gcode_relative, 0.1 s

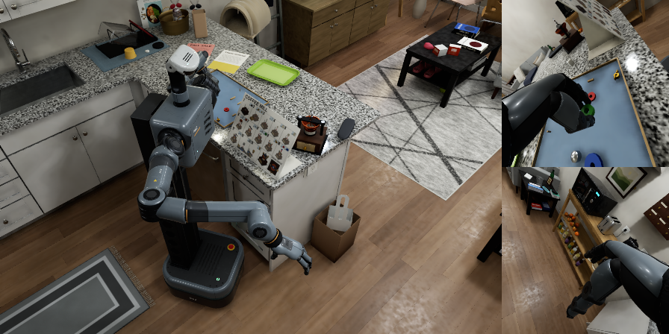R 627 -446 314, 0 0 -100, 100 7 0, 96, tips 16 -13 122, 29 106 123, 6 107 124, -18 107 121. L -127 663 108, -1 1 -100, -99 16 1, 21, tips 17 -27 123, 25 -66 125, 6 -64 125, -13 -42 57. Base. Camera 739 -1152 1494, -23 66 -71, 95 30 -2

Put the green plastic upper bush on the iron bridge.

T2 G91 G1 X22.2 Y0.3 Z9.4 A-0.2 B-0.2 C-2.4 S6.8
